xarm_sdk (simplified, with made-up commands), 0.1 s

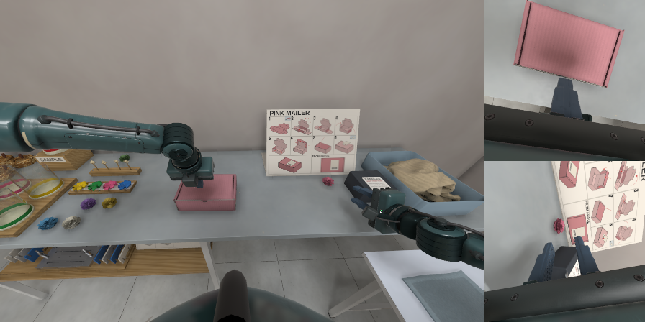R 444 -392 115, 90 5 -43, 43 2 90, 33. L 478 114 155, 34 0 -94, 0 -100 0, 0. Base. Camera 115 -4 523, 79 -3 -61, -4 -100 0
right.set_servo_cartesian([444.3, -392.3, 115.1, 115.4, -0.2, 93.0])
right.set_gripper_position(252)
left.set_servo_cartesian([477.9, 114.4, 154.9, 179.9, -20.0, 0.0])
left.set_gripper_position(0)
base.move(0.0, 0.0, 0.0)

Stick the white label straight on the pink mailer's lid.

right.set_servo_cartesian([445.0, -391.7, 115.2, 115.5, -0.1, 93.0])
left.set_servo_cartesian([478.7, 114.9, 154.4, 179.9, -20.0, 0.0])
base.move(-31.9, -17.4, -2.7)
